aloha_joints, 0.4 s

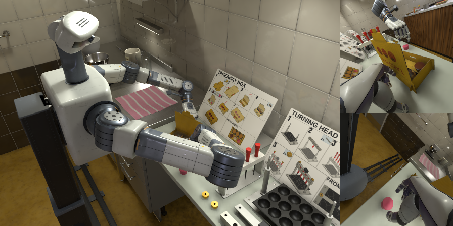R joints 75 51 -106 113 103 -44 -58, 381 -115 67, 0 0 -100, -27 96 0, 35, tips 15 12 124, 15 81 125, 6 43 74, -10 40 66, -21 39 59. L joints 70 25 -98 50 137 -75 -85, 541 113 41, -33 -11 -94, 15 97 -16, 54, tips 15 0 124, 15 -95 126, 6 -43 74, -10 -40 66, -22 -39 59. Torso joints 795. Base. Camera -112 -909 953, 41 73 -55, 85 -52 -6
[1.218, 0.431, -1.702, 0.872, 2.399, -1.309, -1.488, 0.57, 0.015, 0.000, 0.124, 0.015, -0.095, 0.126, 0.006, -0.043, 0.074, -0.010, -0.040, 0.066, -0.022, -0.039, 0.059, 1.312, 0.891, -1.843, 1.969, 1.797, -0.766, -1.015, 0.37, 0.015, 0.012, 0.124, 0.015, 0.081, 0.125, 0.006, 0.043, 0.074, -0.010, 0.040, 0.066, -0.021, 0.039, 0.059, 0.795, 0.000, 0.000, 0.000]

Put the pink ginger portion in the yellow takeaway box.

[1.218, 0.434, -1.702, 0.878, 2.399, -1.307, -1.486, 0.57, 0.015, 0.001, 0.125, 0.015, -0.095, 0.126, 0.006, -0.044, 0.073, -0.010, -0.041, 0.066, -0.021, -0.039, 0.059, 1.231, 0.859, -1.851, 1.897, 1.774, -0.721, -1.070, 0.37, 0.015, 0.012, 0.124, 0.015, 0.081, 0.125, 0.006, 0.044, 0.073, -0.010, 0.040, 0.066, -0.021, 0.040, 0.059, 0.795, 0.000, 0.000, 0.000]
